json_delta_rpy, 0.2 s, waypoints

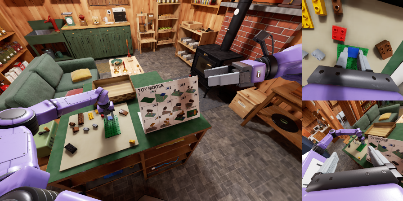R 490 -105 1314, -1 94 -33, 95 -10 -30, 94. L 543 405 882, 1 0 -100, 55 -83 0, 31. Base. Camera 130 17 1521, 70 15 -70, 21 -98 0

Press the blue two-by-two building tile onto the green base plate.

{"right": {"position": {"x": 0.0, "y": 0.3, "z": 0.0}}, "left": {"position": {"x": 0.2, "y": 0.0, "z": -10.7}, "rotation": {"roll": -0.1, "pitch": 0.2, "yaw": 0.0}, "grip": 0.00}, "base": {"forward": -0.3, "left": 0.0, "turn_left": 0.0}}
